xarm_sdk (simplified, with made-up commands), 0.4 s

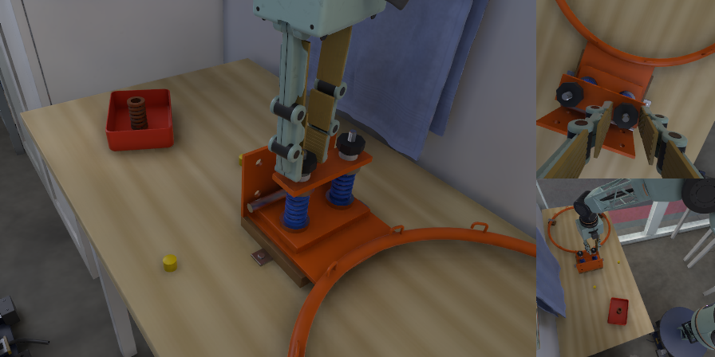R 689 671 163, 0 0 -100, 22 -98 0, 41. Camera 1007 358 465, -61 50 -62, 60 80 5
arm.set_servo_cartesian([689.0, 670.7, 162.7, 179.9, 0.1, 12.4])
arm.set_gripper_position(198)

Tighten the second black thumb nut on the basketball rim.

arm.set_servo_cartesian([689.2, 670.8, 162.7, 179.9, 0.1, 10.1])
arm.set_gripper_position(137)
